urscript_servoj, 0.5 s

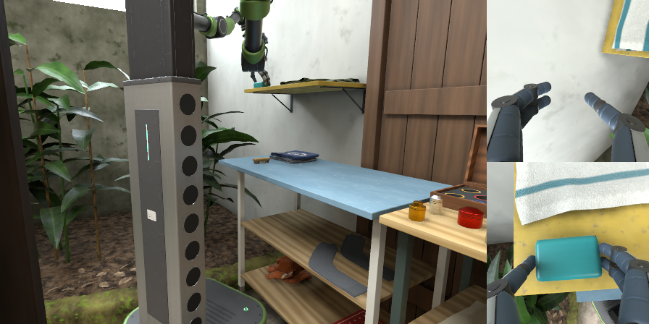R joints -37 55 65 1 -72 139, 724 192 1221, 43 -18 -88, -39 -92 0, 90, tips 0 -54 145, 12 53 146, -12 53 146. L joints 11 86 37 10 -108 -27, 898 305 1461, 79 -29 -53, -50 19 -85, 50, tips 0 34 145, 12 -33 147, -12 -33 146. Torso joints 727. Base. Camera -712 -794 1073, 78 60 -18, 61 -79 0
servoj([-0.6429, 0.9525, 1.1422, 0.0153, -1.2616, 2.4323]) # right
rq_move(72) # right
set_thumb([0.000, -0.054, 0.145]) # right
set_index([0.012, 0.053, 0.146]) # right
set_middle([-0.012, 0.053, 0.146]) # right
servoj([0.1975, 1.5088, 0.6531, 0.1686, -1.8855, -0.4783]) # left
rq_move(153) # left
set_thumb([0.000, 0.034, 0.145]) # left
set_index([0.012, -0.033, 0.147]) # left
set_middle([-0.012, -0.033, 0.146]) # left
set_torso([0.727])
set_base([0.000, 0.000, 0.0000])

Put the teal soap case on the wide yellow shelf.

servoj([-0.6413, 0.9500, 1.1459, 0.0166, -1.2622, 2.4312]) # right
rq_move(51) # right
set_thumb([0.000, -0.061, 0.145]) # right
set_index([0.012, 0.060, 0.147]) # right
set_middle([-0.012, 0.060, 0.147]) # right
set_base([0.000, 0.000, -0.0002])
